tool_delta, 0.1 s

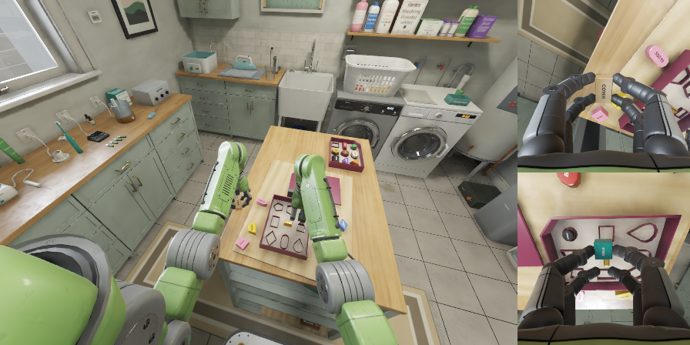R 156 646 426, 0 100 0, -26 0 -97, 22, tips 18 -19 146, 18 19 146, -18 13 145, -18 -14 145. L -83 643 484, 0 100 0, 98 0 22, 22, tips 18 19 146, 18 -19 146, -18 -19 146, -18 19 146. Base. Head 15 45. Camera 747, 0 70 72, 100 0 0

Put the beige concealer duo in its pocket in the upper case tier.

R504504508500499500485t500506498i500493498m500500500r500500500 L500499500500500500485t500497499i500506498m500506499r500494498 B500500500
